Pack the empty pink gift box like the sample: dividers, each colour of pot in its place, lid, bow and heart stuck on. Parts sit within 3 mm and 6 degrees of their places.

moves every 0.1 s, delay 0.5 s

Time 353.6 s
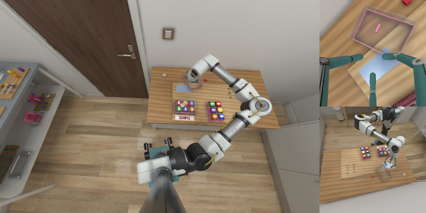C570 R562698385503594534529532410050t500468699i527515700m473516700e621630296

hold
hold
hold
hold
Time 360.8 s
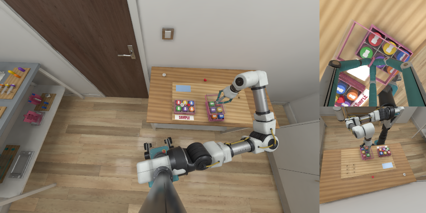C569 R612693331500600499507499400001t500490699i505503698m496503699e642658257

Re501494493
Ri489488494e501495494
R499498499501500500500
hold
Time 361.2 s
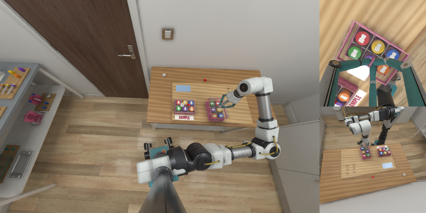C569 R616694324500600500504500400001t500490699i505503698m496503699e643660248

hold
R499500499
R499502498502499501500
R498504498503498501500i490488494m513482491
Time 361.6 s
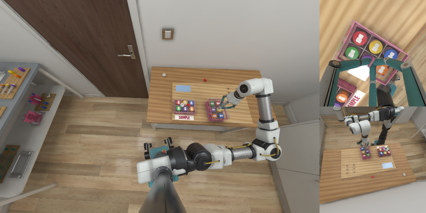C569 R616695322500600499503499400001t500490699i505503698m496503699e643660247

R499505497
R499506498
R499507499
R499507499
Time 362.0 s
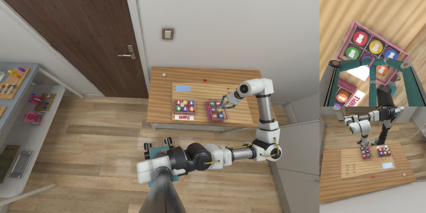C569 R616695322500600500503500400001t500490699i505503698m496503699e643660246

R499506498i491487494
R499506498
R499506499
R499507499
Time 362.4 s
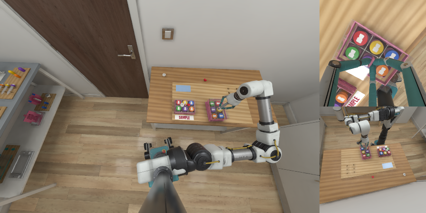C569 R616697322499600503505503400001t500489700i505503698m495503699e643661244

R499507499
R499507498
R499506499
R499506499
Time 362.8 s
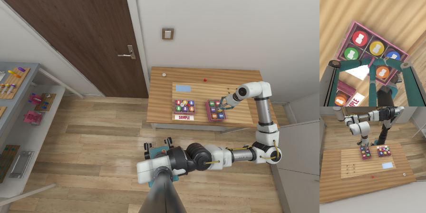C569 R616699322499600503505503400001t500489700i505503698m496502699e643661243

R499506499t499519492i492487494
R499506499
R499506499
R499506499
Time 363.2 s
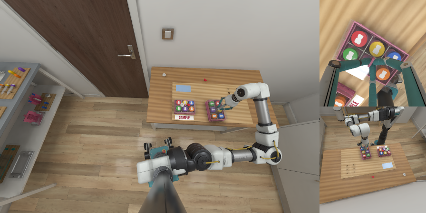C569 R616702322499600503505503400001t500489700i505503698m496502699e643661242

R499505499t499520493i492487495m513484492
hold
hold
hold
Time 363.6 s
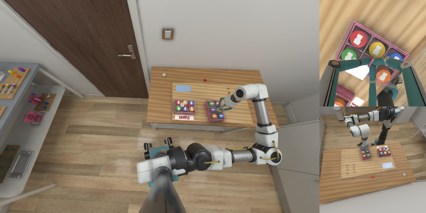C569 R616704322499600503505503400001t500489699i505502698m496502699e643662241

hold
hold
hold
hold
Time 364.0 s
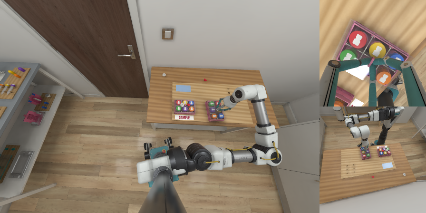C569 R616706322499600503505503400001t500489699i505502698m496502699e643662240

hold
Rt500512496i496492497m508490496
R499498499t500502499i499499499m501498499
Rt500499500i501500500m499500500
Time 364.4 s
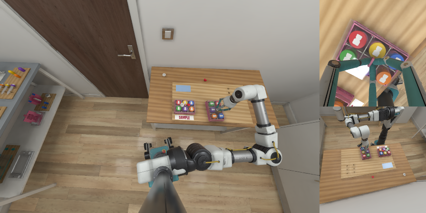C569 R616706322499600503505503400001t500489699i505502698m496502699e643662240

Rt500499500i501501500m499501500
Rt500498500i502500500m498501500
Rt500498500i503501500m498501500
Rt500495500i506503501m492504500
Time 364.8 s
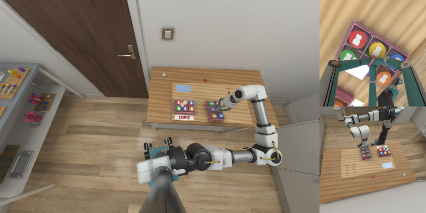C569 R616706322499600503505503400002t500489699i505502698m496502699e643662240

Rt500497500i507504501
Rt500500499i505503501
R499497499t500499500i504502500m496502500e501495499
R499492499t500494500i507504500m493504500e502493499
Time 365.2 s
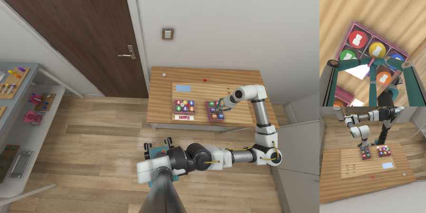C569 R616706322499600503505503400006t500486700i507504698m494504699e643662240

R498486500t500488500i511507500m489506500
R495480502501498500500t500490500m490506500
R490477506502496499500t500494500
R479481514505492497500i502501500
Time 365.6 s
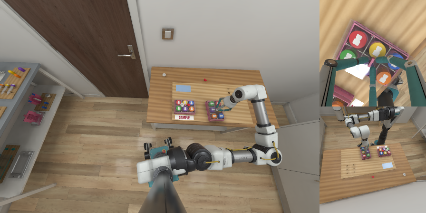C569 R616706323499600503505503400019t500483699i513507699m487508699e643662240

R468486523508487495500
R456493532510483493500
R448496538511480492500
R443498542511478492500
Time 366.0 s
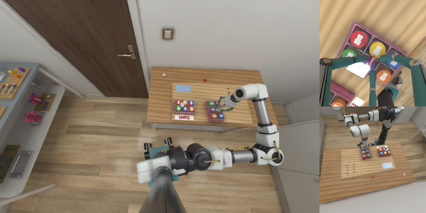C569 R616703323499600503505503400041t500473699i523514699m477513699e644660241

R441499544510477493500
R441499544508476494500
R442499545506476495500
R442499545505476496500
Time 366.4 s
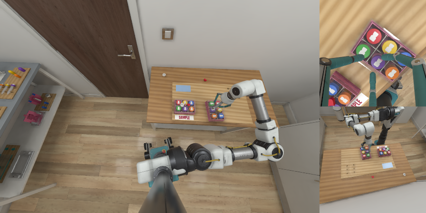C569 R609699329503600510517509402046t500471699i525515699m474515699e643657248

R443499546504477496500
R443499546504477497500
R442498546503477497500
R442498545503476497500e470487549
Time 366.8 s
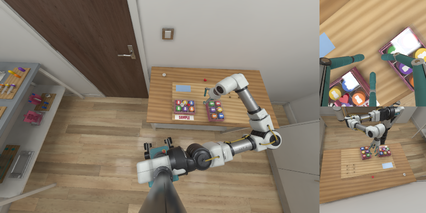C569 R592699344508597521541516410046t500471699i525515699m474515699e641652263

R442498546503476497500
R443499546503477497500
R444499546504477497500
R444500546504477497500
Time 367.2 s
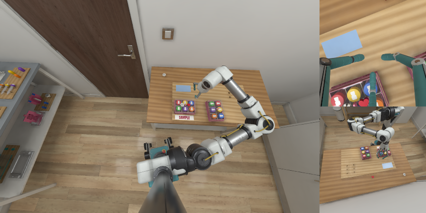C569 R574699359506596527563517424046t500471699i525515699m474515699e634647281

R443499545504477497500
R443498545504477496500e456495539
R443499546505477496500e454495537
R444499545505477496500
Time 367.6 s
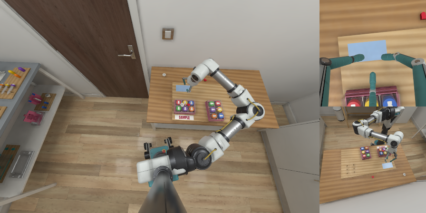C569 R556699374502595530580516443046t500471699i525515699m474515699e623644297

R445500544505478496500
R451506539505480496500
R458515533504483497500
R469525524504488498500
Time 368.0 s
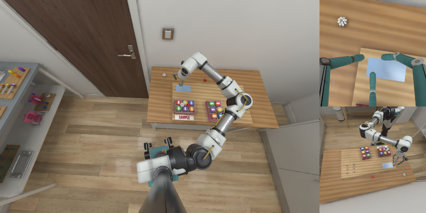C570 R539699388497594533592515465046t500471699i525515699m474515699e610642311

R480531515503492499500
R489530507
R495524503
R497514500
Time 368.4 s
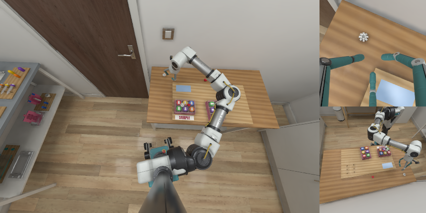C570 R524699401494593535598512486046t500471699i525515699m474515699e595640321

hold
hold
hold
hold
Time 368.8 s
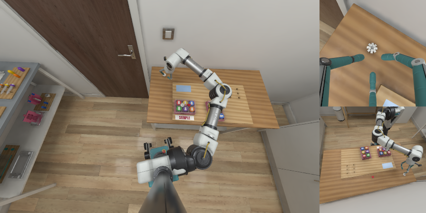C570 R514708409491592538600509500046t500471699i525515699m474515699e589644324

R499500501499496498500
R498500503498492496500
R497501507496485493500
R495502510494479490500
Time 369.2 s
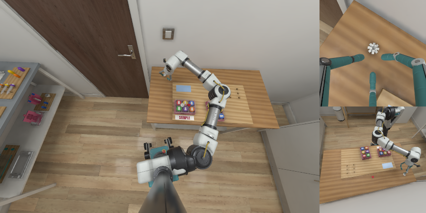C570 R513712409491592538600510500046t500471699i525515699m474515699e589646325

R494503513491473488500
R493504516490468487500
R493505517489464488500
R493505517489463489500
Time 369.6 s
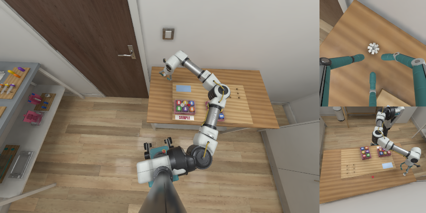C570 R513712410491592537600508503046t500471699i525515699m474515699e588646325

R494504516489465491500
R494504514490469492500
R495504510492475494500
R496506507494481496500
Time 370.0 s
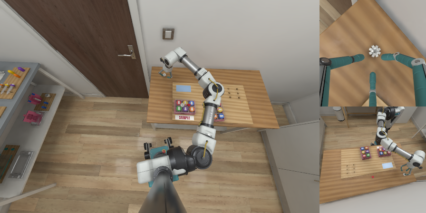C570 R512713413494596527596498528046t500471699i525515699m474515699e579646329

R497511504497487498500
R498516503
R499516501499496499500
R500512500
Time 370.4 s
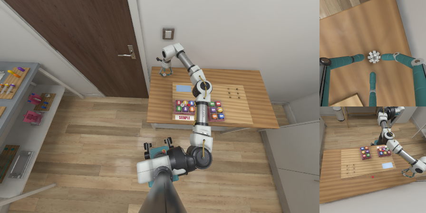C570 R511715417496599515581494559046t500471699i525515699m474515699e562647333

R499507498
R499503498
hold
hold
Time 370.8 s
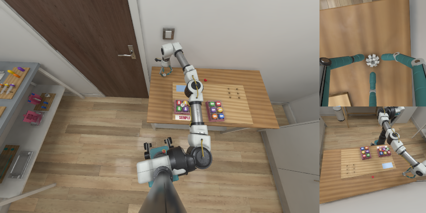C570 R510719420498600507566496575046t500471699i525515699m474515699e551649334

hold
R500499498501501500500t500502500i498499500m502499500
R500498497t500505500i496498500m504498500
hold
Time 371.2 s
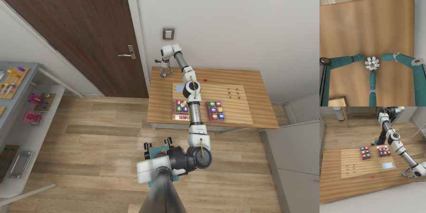C570 R510722420498600506565496576046t500471699i525515699m474515699e549651334

Rt500504500i496498500m504498500
R500498498t500504500i496498500m504498500
Rt500504500i496498500m504498500
Rt500504500i496497500m504498500
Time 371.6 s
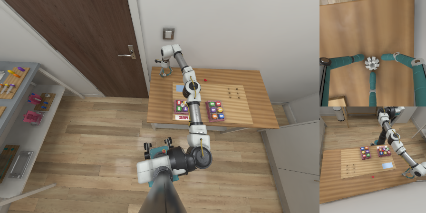C570 R510722420498600506565496576045t500471699i525515699m474515699e549651334

Rt500501500i499499500m501499500
Rt500505499i493496498m506496498
Rt500509497i488493496m511493496
Rt500511496i486492495m514492495
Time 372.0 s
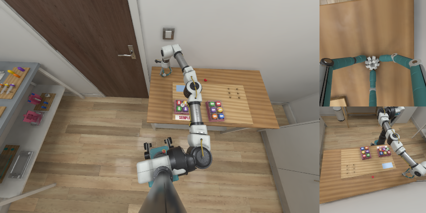C570 R510722420498600507566496575035t500476699i521512699m479513699e550651334

hold
R499498497
R500498496
Rt500509498i487491495
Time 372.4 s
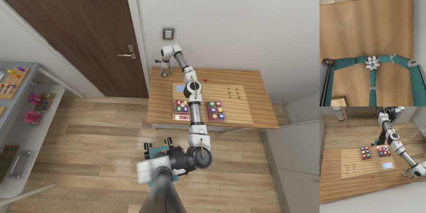C570 R510722420498600507566496575031t500478700i519511700m481512700e551651334

hold
hold
hold
R499492498
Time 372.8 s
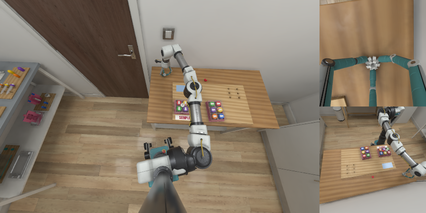C570 R510722420498600507566496575029t500480698i518511699m482511699e551651334

R501485497
R507474491503500500500
R515467484506501500500
R527466474509502501500
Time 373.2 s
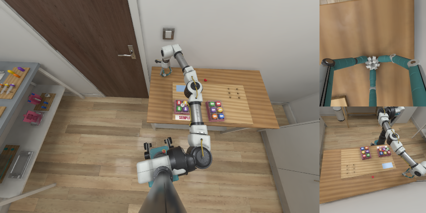C570 R510722420498600507566496575029t500479699i518510699m482511699e551650334

R535470466512503501500
R542476459514504502500
R547479453514504502500
R550482449513504501500
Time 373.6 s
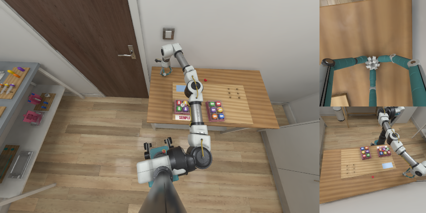C570 R510720420498600507566496575029t500479699i518510699m482511699e553649333

R552484447510504501500e578496455
R552487448507505500500e568497454
R553488449505505499500
R554490449502505498500
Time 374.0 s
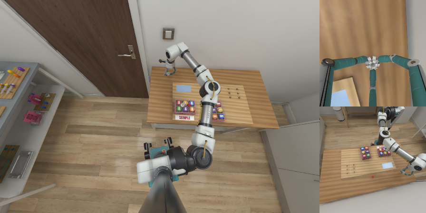C570 R520710412498598520568487572029t500479699i518510699m482511699e579644328

R554491449500505498500
R555492450499506498500
R555492451498506498500i487493495
R555492451498506497500
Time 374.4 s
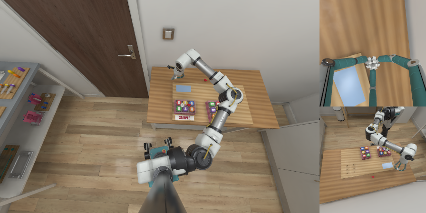C570 R536704398498594533571478566029t500479699i518510699m482511699e604642315

R555492451497505497500
R554492451497505497500
R554493450497505497500
R555494451496506498500
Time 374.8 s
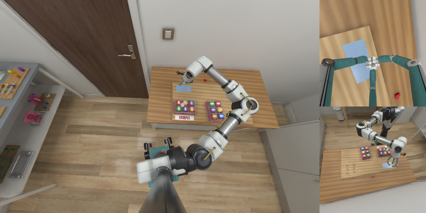C570 R554702383501594535575476562029t500479699i518510699m482511699e620643301

R555495451495506499500
R556497452493505501500
R556499452491505502500
R556500453489505504500e514517447
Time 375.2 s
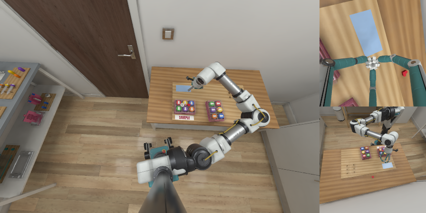C570 R571700368506594533578475558029t500479699i518511699m482511699e632646285

R555502454488505505500e511516452
R550503458488504506500e508515458
R544503463489504505500e505512466
R535503470491503504500e503510475
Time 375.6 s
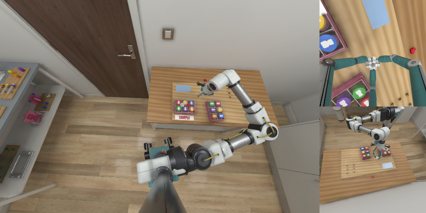C569 R589698353509595529581476554029t500479699i518511699m482511699e639650268

R526502478493502503500
R516501485495501502500
R508499492497501501500
hold
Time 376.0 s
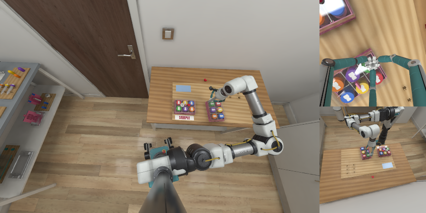C569 R606699338505598517584487552029t500479699i518511699m482511699e643655252

hold
R500499499
hold
hold
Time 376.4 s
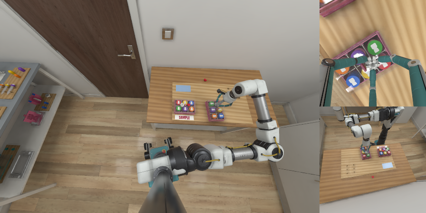C569 R615701331501600508586495551029t500479699i518511699m482511699e643658246

R499504499
R498510499
R498515499
R498515499500499500500i488491496m514493496
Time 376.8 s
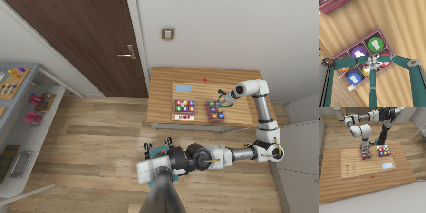C569 R616701330501600507586496550029t500479699i518511699m482511699e643658245

R499511500
hold
hold
Ri486493496m512493496
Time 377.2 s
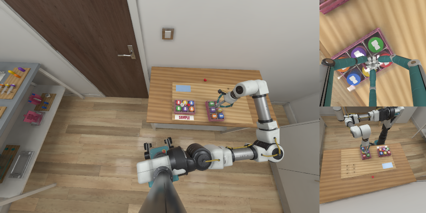C569 R616702330501600507586496550029t500479699i518511699m482511699e643658245

hold
hold
hold
hold
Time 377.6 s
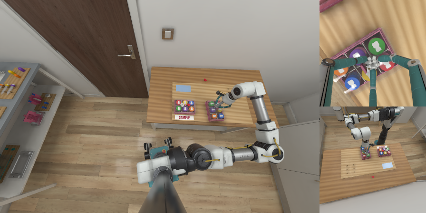C569 R616706330501600507586496551029t500479699i518510699m482511699e644658244

R498498500
hold
hold
hold
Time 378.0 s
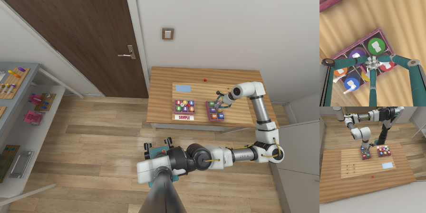C569 R616706330501600507586496551029t500479699i518510699m482511699e644658244

hold
Rt500505499i493496498m506496498
R499498499t500499500i500500501m500500501
R499497499i501500500m499501500
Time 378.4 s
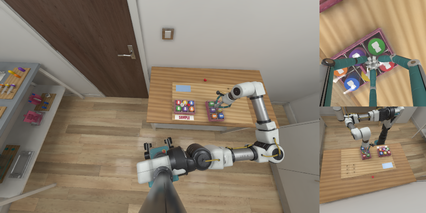C569 R616706330501600507586496551029t500479699i518510699m482511699e644658244

R499496499t500498500i501501500m499501500
R499494499t500498500i502501499m499501499
R499491499t500498500m498501500
R499487499i502501500
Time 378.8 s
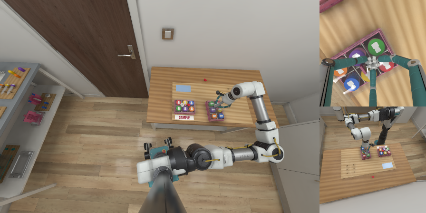C569 R616706330501600507586496551029t500479699i518511699m482511699e644658244

R499485498t500499500
R499488498t500499500m499500500
Rm499500500
Rt500499500m499500500
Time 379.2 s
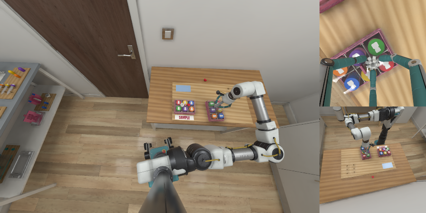C569 R616706330501600507586496551033t500477699i520512700m480512699e644658244

hold
hold
R502498501500500498500
R506497504499500497500
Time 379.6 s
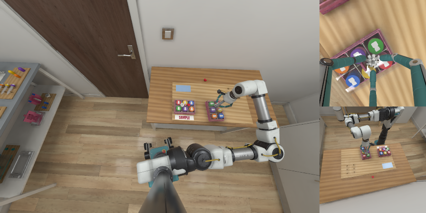C569 R616703330501600507586496551037t500475699i522512699m479513699e643657245

R510497507499500496500
R512497509498500495500
R511498507499500495500
R508499505499500496500
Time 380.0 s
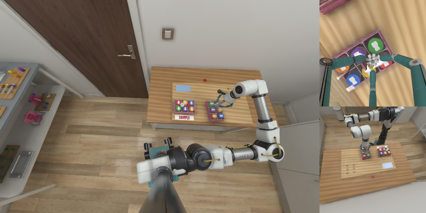C569 R616702330501600507586496551038t500474699i522513700m478513699e643657245

R504501502
R501502500
R499503499
R498503499
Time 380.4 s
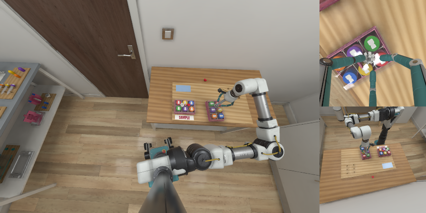C569 R619701332504600506586494551038t500474699i522513700m478513699e643656248

hold
R499503499t500499501
hold
Rt500497502
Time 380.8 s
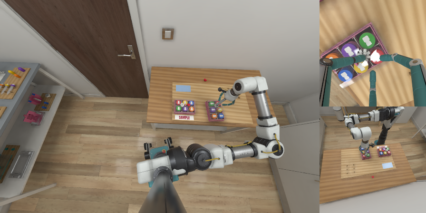C569 R621701334507600505585491551038t500474699i522513700m478513699e643656249

hold
Rt500496502
hold
Rt500495502
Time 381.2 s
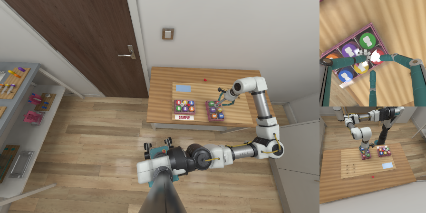C569 R621702334507600505585492551037t500476698i522513700m478513699e643656250

hold
hold
Rt500494502
hold
